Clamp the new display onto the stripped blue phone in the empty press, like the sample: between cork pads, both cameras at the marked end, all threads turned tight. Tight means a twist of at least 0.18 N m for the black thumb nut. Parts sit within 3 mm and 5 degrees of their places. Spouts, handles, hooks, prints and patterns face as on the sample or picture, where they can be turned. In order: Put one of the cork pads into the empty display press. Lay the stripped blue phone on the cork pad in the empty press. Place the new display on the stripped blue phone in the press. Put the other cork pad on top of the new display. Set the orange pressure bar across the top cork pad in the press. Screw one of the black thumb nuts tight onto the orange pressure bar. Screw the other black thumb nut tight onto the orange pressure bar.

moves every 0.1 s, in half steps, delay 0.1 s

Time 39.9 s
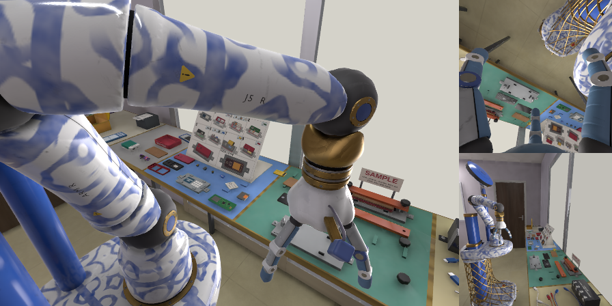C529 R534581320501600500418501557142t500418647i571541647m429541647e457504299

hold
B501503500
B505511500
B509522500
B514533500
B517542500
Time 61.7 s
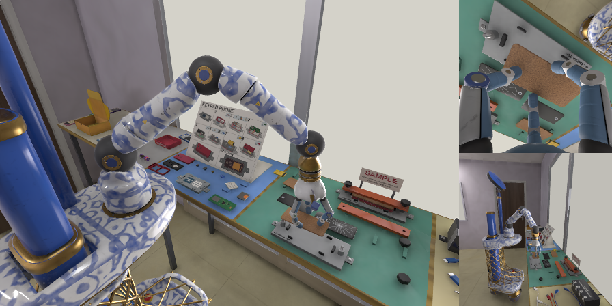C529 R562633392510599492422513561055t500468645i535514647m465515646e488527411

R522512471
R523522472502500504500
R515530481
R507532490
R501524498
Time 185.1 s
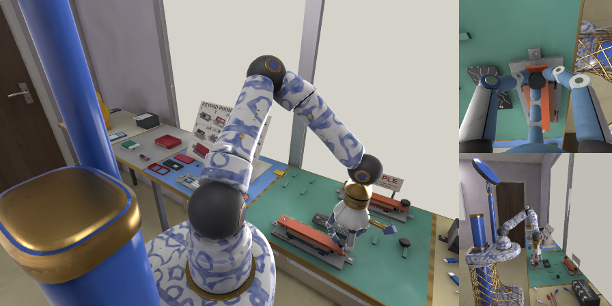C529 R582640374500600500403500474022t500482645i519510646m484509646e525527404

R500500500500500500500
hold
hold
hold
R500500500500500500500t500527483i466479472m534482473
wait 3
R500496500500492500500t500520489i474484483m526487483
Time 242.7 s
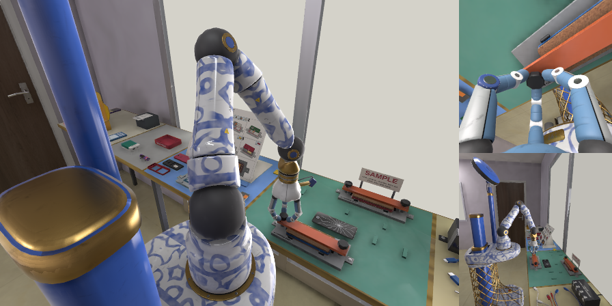C529 R544640403500600500467500406022t500480645i517510646m485511646e494513397

R499496502500564500500
hold
R500496500500502500500
hold
R500500500500500500500i466481472m533475471
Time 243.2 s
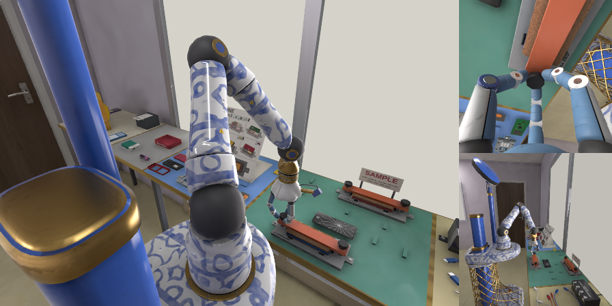C529 R544640403500600500426500433022t500480645i517510646m485511646e490516400

hold
hold
hold
R500498500500490500500t500525486i470483478m530479477
R500496500500482500500t500511496i486492493m513490493
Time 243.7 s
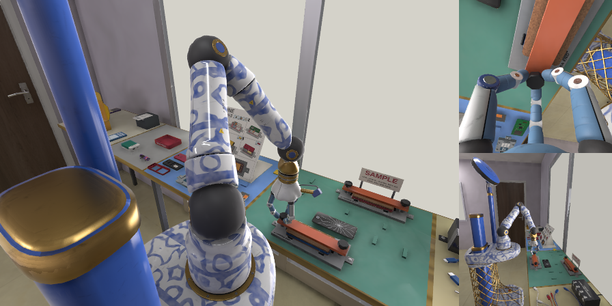C529 R544640403500600500426501433022t500480645i516510646m485510646e490516400

R499496502500476500500t500499500i500499500m501500500
R497498501498470499500t500499500i501500500m499500500
R498498499498454499500t500498499i501500499m499501499
R500500500500436500500t500498499i501500499m498500499
R501500498499416502500t500496499i503501499m496502499
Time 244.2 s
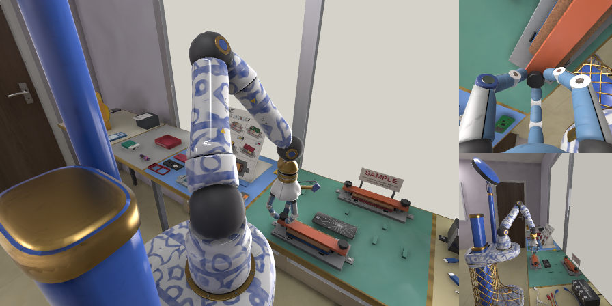C529 R544640403501600500450501413028t500477646i519512646m483512646e492514398

R500500500499402502500t500494501i506502500m492504500
R500500500500396500500
R500498500500396500500m495502501
R500498500500394500500
R500500500500396500500
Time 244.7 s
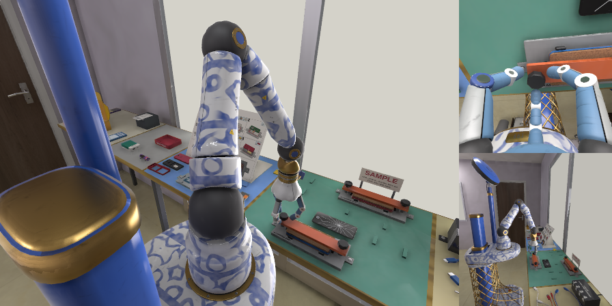C529 R544640403500600500538500408041t500472646i525514646m475515647e500509392

R501500498500394500500
R500500500499394502500
R500500500499396502500
R500500500500394500500e521494483
R500498500502396501500
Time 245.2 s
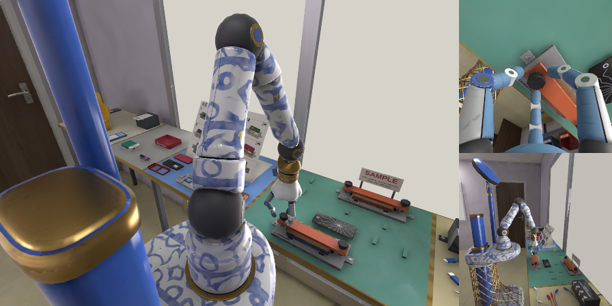C529 R544640403500600500598500481042t500471646i525514646m475515647e508506386

R500498500500396500500
R500500500500396500500
R500500500499396502500
R500500500499394502500
R500500500500394500500
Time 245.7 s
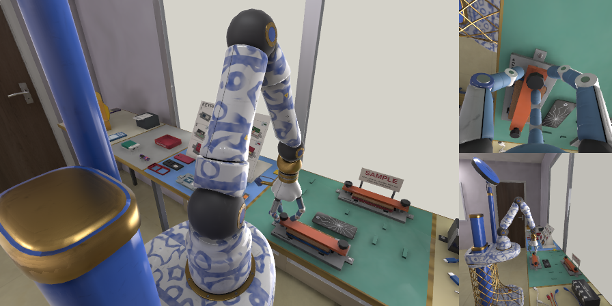C529 R544640403500600500571501570042t500471646i525514646m475515647e514505381

R500500500500394500500
R500500500500396500500
R502500501500396500500
R500500500499396502500
R500498500499396502500
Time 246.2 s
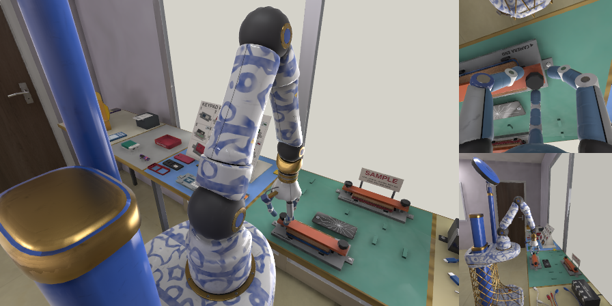C529 R544640403500600500480500598042t500471646i525514646m475515647e519504377

R500498500500396500500
R500500500502396501500
R500500500500396500500e518502488
R502500501500396500500
R500500500500394500500
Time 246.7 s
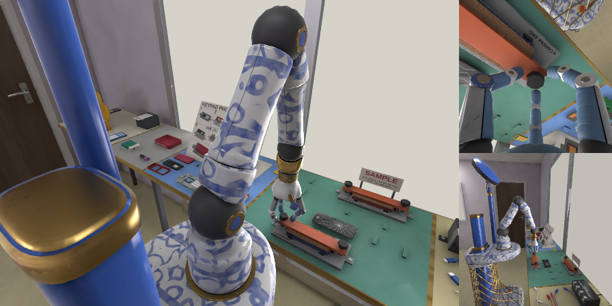C529 R545640404501600500408501538042t500471646i525514646m475515647e525504372

R501500498500396500500
R500500500499396502500
R500500500499396502500
R500500500502402501500
R500500500502440501500
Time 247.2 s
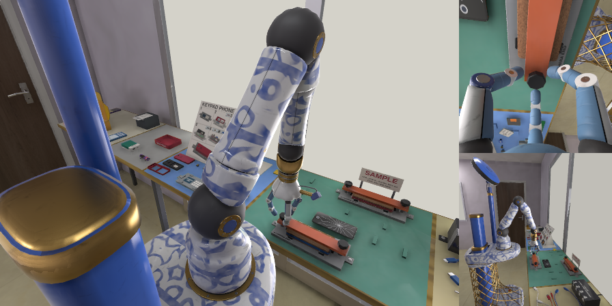C529 R545640404500600500416500445042t500471646i525514646m475515647e531505368

R500500500500478500500
hold
hold
R500500500500504500500t500502500i498499500m503498499e492498505
R500500500500510500500t500504500i496498500m505497499
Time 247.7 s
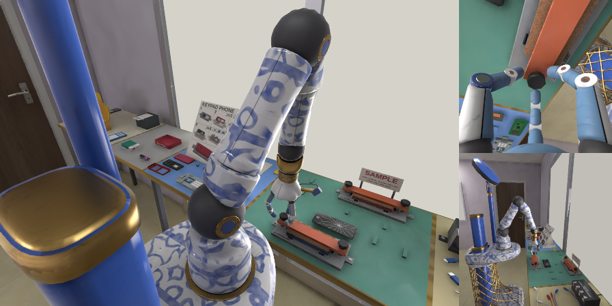C529 R545640404500600500428500431042t500471646i525514646m475515647e533506366

R500498500500522500500m505497500
R501498498500538500500t500504500i496498500
R501500498500568500500t500504500i496498500m503498500
R498500499500596500500t500504500i496498500m504497500
R499500502500608500500t500504500i496498500m504497500
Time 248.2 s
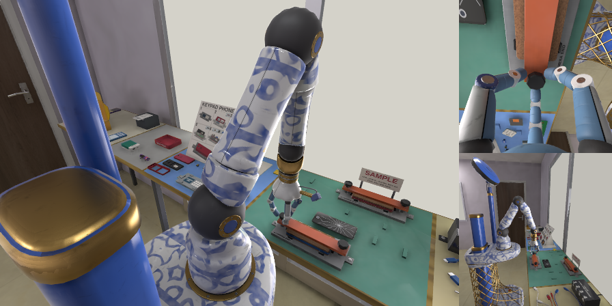C529 R545640403500600500406500465030t500477646i520512646m480512647e530505368

R500498500498610499500t500502500i496498500m504497500
R500498500498610499500t500501500i499500500m501500500
R498500499500610500500t500512495i485492492m515491492
R498500499500608500500t500523488i472484481m528484481
R500500500500610500500t500531481i464480471m536479470
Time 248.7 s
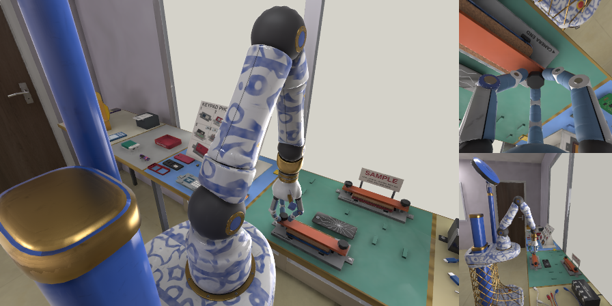C529 R545640403500600500421500561024t500479647i518510646m483510647e525504372

R498498499498610499500
R498498499500608500500m535481471
R498498499500610500500
R497496501500610500500i466480473e471500522
R497496501500610500500
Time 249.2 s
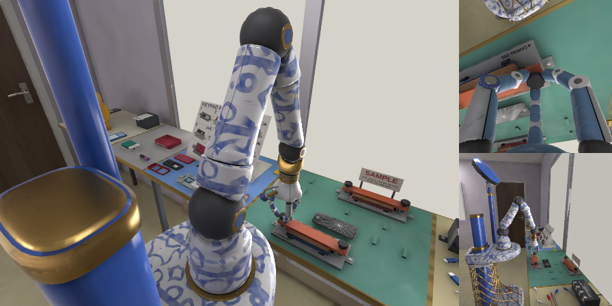C529 R545640403500600500511500599022t500481646i517510646m484509646e520504377

R497496501500610500500
R497496501500610500500
R497496501500608500500
R497496501500610500500
R497496501500608500500
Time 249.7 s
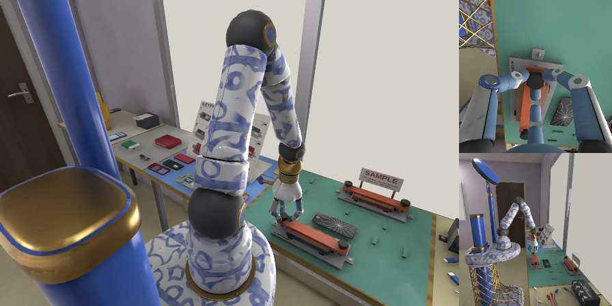C529 R545640403500600500591500542022t500481646i517510646m484509646e513505382

R497496501500608500500
R497496501500610500500
R499496502500610500500
R499496502500608500500
R499496502500610500500
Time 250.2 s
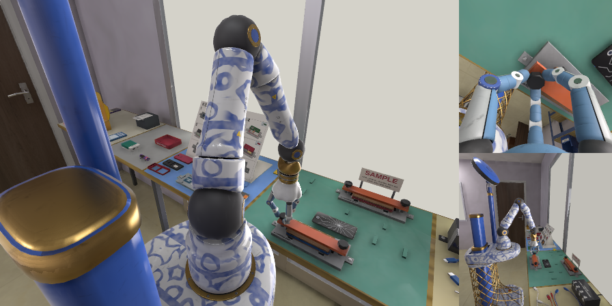C529 R544640403500600500583500445022t500481646i517510646m484509646e507507387

R499496502500608500500e463512524
R499496502500610500500
R500496500500610500500
R500494500500610500500
R498494499500608500500
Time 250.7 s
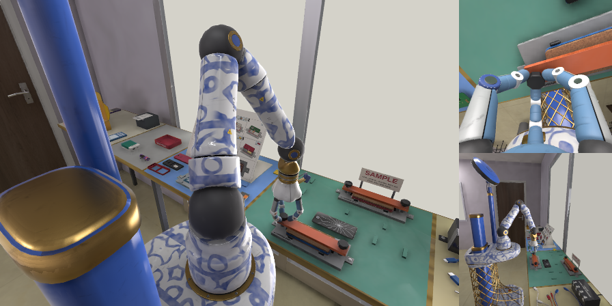C529 R544640403500600500497500400022t500481646i517510646m484510646e498511394

R498494499501610498500
R498494499501602498500
R498494499500566500500
Re487508508
hold
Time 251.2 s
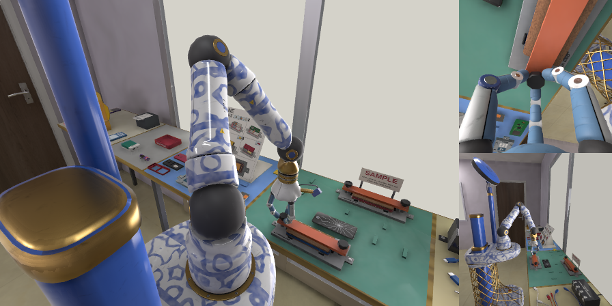C529 R544640403500600500426500433022t500481646i518510646m484509646e491516400

R498494499500500500500
hold
hold
R500500500500500500500
hold
R498498499
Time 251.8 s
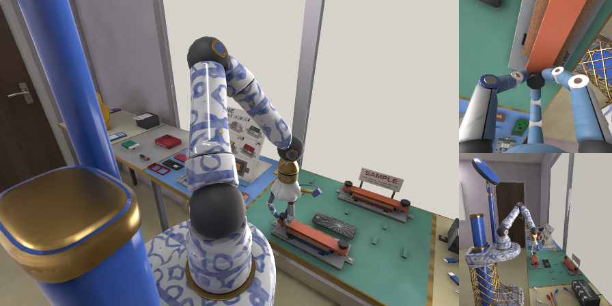C529 R544640403500600500426500433022t500481646i518510646m484510646e490516401

hold
Rt500524486i469482478m530482477
R498496499500494500500t500511495i486492493m514492492
R498494499500484500500t500499500i500500501m500500501
R498494499500478500500i501501500m499501500
R500496500500474500500t500499500i501501500m499501500
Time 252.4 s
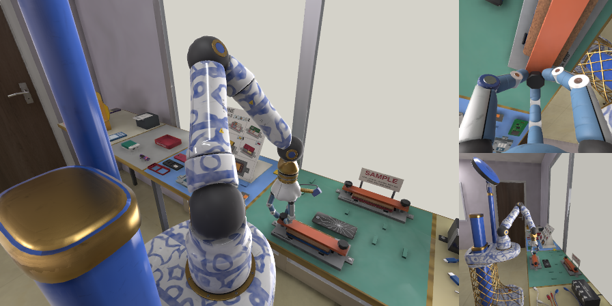C529 R544640403500600500429500429024t500479646i518510646m483509646e490516400

R500498500500460500500t500499499i501501499m499502499
R501498498500444500500t500497499i503502499m497503499
R501498498500424500500t500493500i506503500m493505500
R500498500500410500500
R500498500500404500500t500496501m495502501
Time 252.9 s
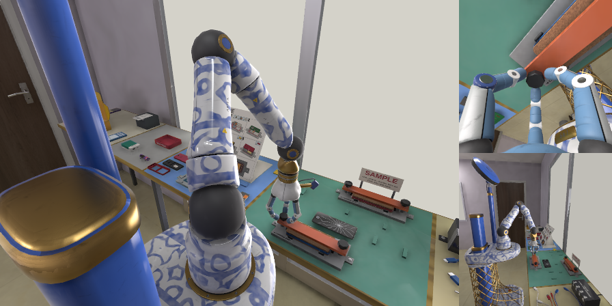C529 R544640403500600500468500405034t500475646i522513646m480512646e494513397

R501498498500402500500i501501500
R501498498500402500500m499500500
R500498500500404500500
R500498500499402502500
R500498500499402502500e523492484
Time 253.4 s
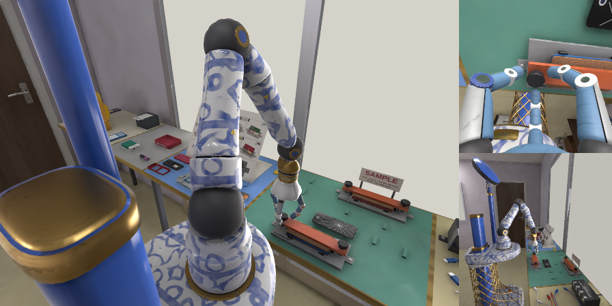C529 R544639403500600500555500416042t500471647i525515647m475514647e502508390

R500498500502402501500
R500500500502404501500
R501500498500402500500
R500498500500402500500
R500498500500402500500
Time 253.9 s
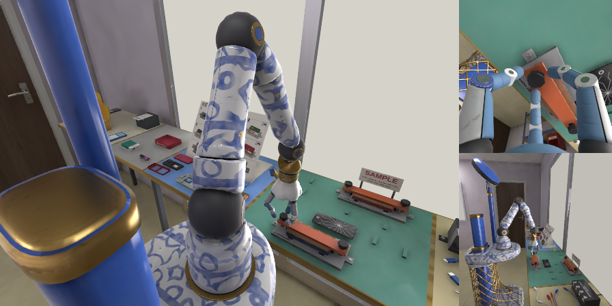C529 R544639403500600500600500493042t500471647i525515647m475514647e509505385

R500498500500402500500
R502498501500402500500
R500498500499406502500
R500500500499434502500
R500500500500472500500
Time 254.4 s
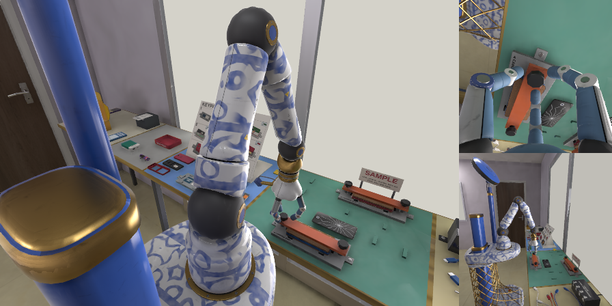C529 R544639403500600500567500574042t500471647i525515647m475514647e514504380

hold
hold
Rt500504500i497498500m504498500
R500500500500504500500t500505500i496497500
R500500500500506500500t500505500m504498500
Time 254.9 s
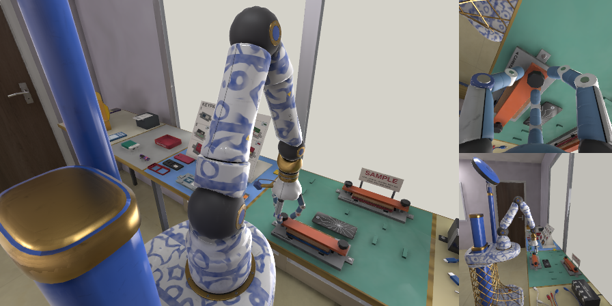C529 R544639403500600500557500582039t500473647i524514647m476514647e515504379

R500500500500506500500t500505500i496497500m504497500
R500498500500512500500t500505500i496498500m504497500
R501498498500522500500t500505500i496498500m504498500
R500500500500542500500t500505500i496498500m505498500
R500500500500562500500t500501499i498499499m502499499
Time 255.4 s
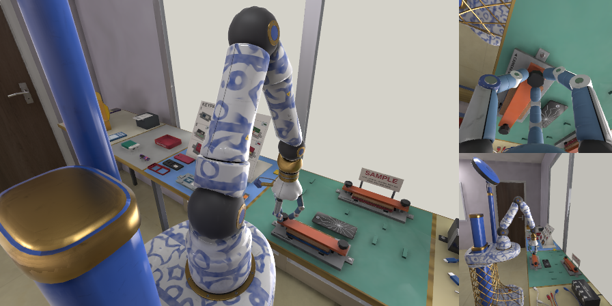C529 R544639403500600500569500573027t500480647i519511647m481511647e514504380

R500500500500572500500t500512494i484491491m515490491e480504516
R500500500500572500500t500523487i471484480m528482480
R500500500500566500500t500530481i463480470m536478470
R500498500500560500500i464481472m534479472
R500498500500556500500
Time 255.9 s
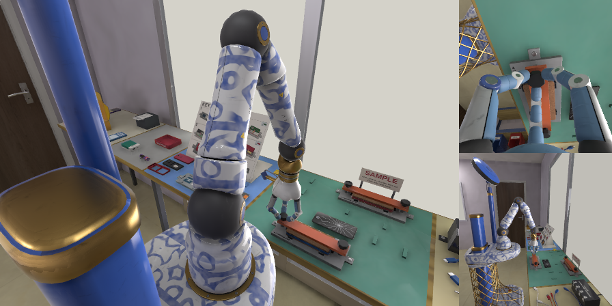C529 R544639403499600500598501519022t500482646i518508646m484511646e510505383

R500498500500556500500t500528483i463483472m532477473
R500498500501556498500
R500496500500556500500
R501496498500554500500
R501498498500554500500i462484472m532476473
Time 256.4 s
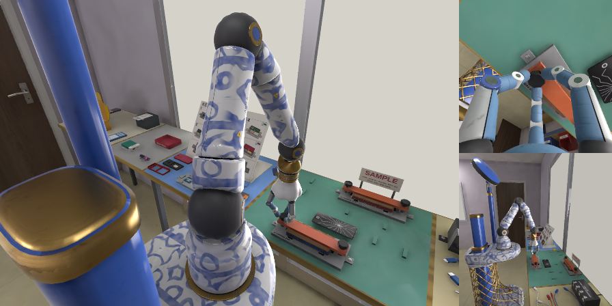C529 R544639403499600500594501467022t500482645i519508646m484512646e507506386

R501496498500556500500
R501496498500556500500
R501498498498556499500
R501496498500554500500i461486472m531475473
R501496498500540500500
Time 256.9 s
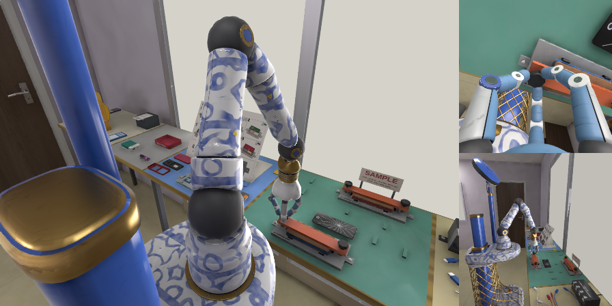C529 R544639403500600500566500425022t500482645i519507646m486512645e503507389

R501496498500528500500
R500500500500496500500i460488471m529474473
hold
hold
hold
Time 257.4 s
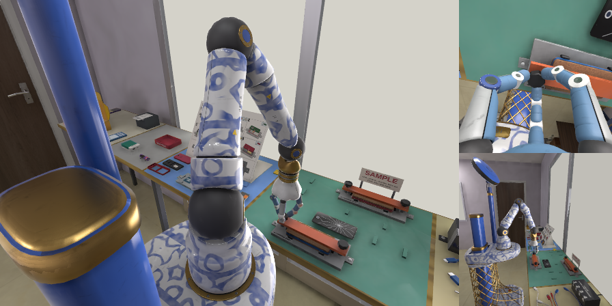C529 R544639403499600501559501419022t500482645i519508646m485511645e503508390

Rt501528483m530473473
R499498497500502500500
R499498497500506500500
R501500498500510500500t501528482i460488471
R501498498500512500500
R500500500500500500500t501528482m529472472
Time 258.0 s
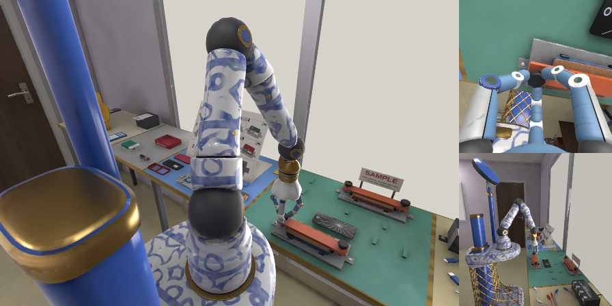C529 R544639403500600501556501417022t500482645i519508646m485511646e503508390

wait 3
Rt501528483i459489471
Rt501527484i461488472m529474473
Rt501514493i480492490m516487490
Rt500499500i500499500m501500500
Ri501500500m499500500
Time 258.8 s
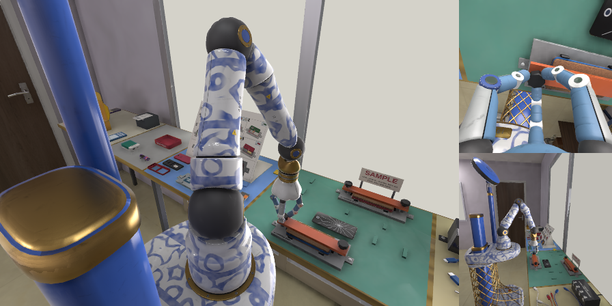C529 R544639403500600501557501418023t500481645i519508646m484512646e503508390

Rt500499500i501501500m499500500
Rt500499500i500502500m498500500
Rt500497500i501502500m497501500
Rt500495500i503504500m494501500
Rt500495500i503505500
Ri502504500
hold
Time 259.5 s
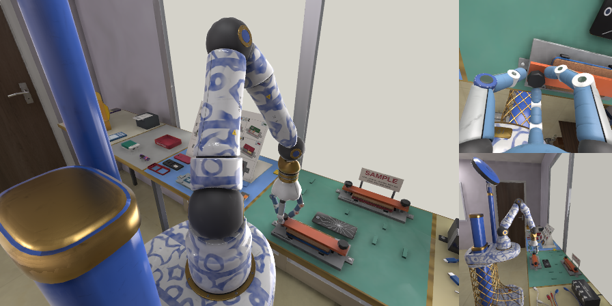C529 R544639403500600501557501418035t500475646i523512646m478513646e503508390

R500488500
R500472500t500499501
R497448498
R496424495
R493420493
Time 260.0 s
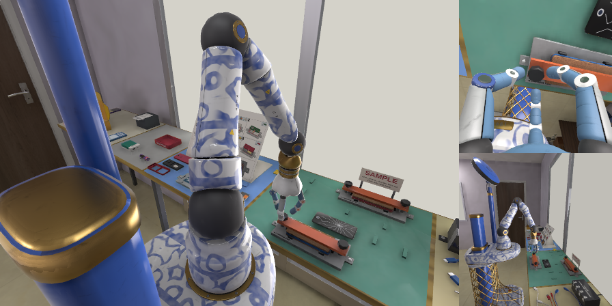C529 R544633403500600501557501418039t500473647i524514646m477514646e499505385

R493432493
R496450495
R498466496
R499480497
R498488499
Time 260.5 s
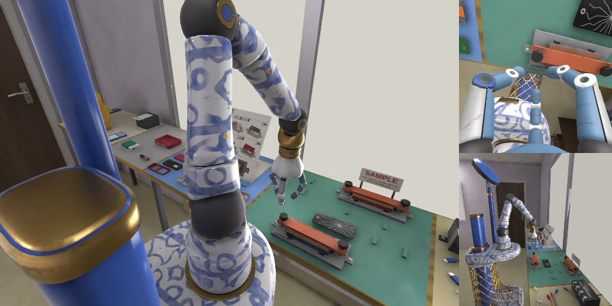C529 R543617401500600501557501418039t500473647i524514646m477514646e494497369

hold
R500498500
hold
hold
hold
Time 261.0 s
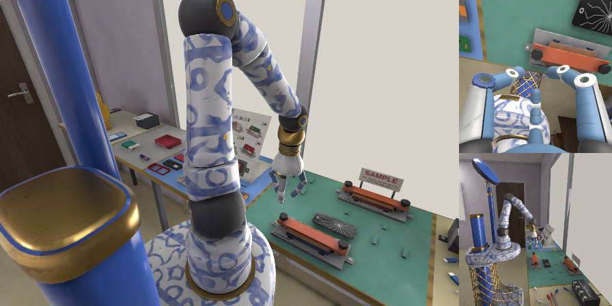C529 R543615401500600501557501418039t500473647i524514646m477514646e494497367

hold
hold
hold
hold
hold
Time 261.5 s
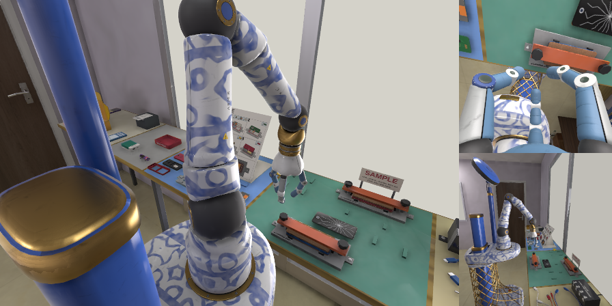C529 R543615401500600501557501418039t500473647i524514646m477514646e494497367

done
